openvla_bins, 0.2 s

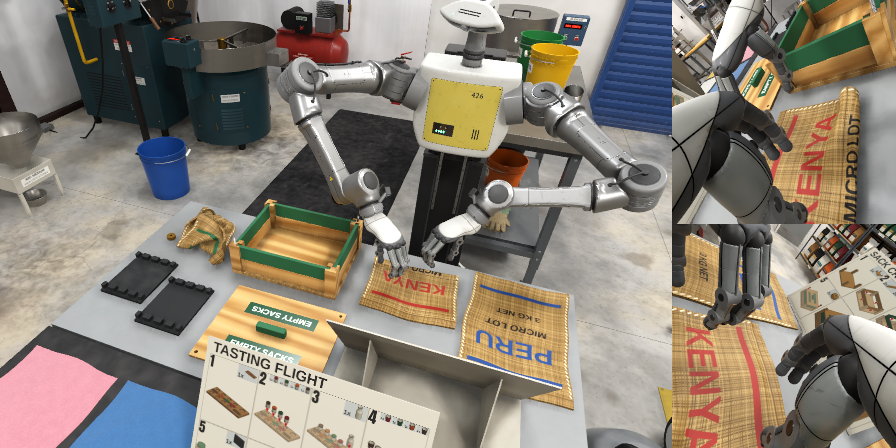R 149 111 1216, 3 86 52, 57 41 -71, 55, tips 13 15 134, 25 86 135, 6 86 135, -12 86 131. L 289 93 1246, -13 82 55, 94 -7 33, 55, tips 13 -15 134, 25 -86 136, 6 -86 135, -12 -87 131. Base. Camera 918, 2 -80 -60

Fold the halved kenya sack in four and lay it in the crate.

131 135 117 134 107 114 135 128 128 128 128 128 128 128 128 128 128 128 128 122 127 127 131 152 139 135 128 128 128 128 128 128 128 128 128 128 128 128 128 128 128
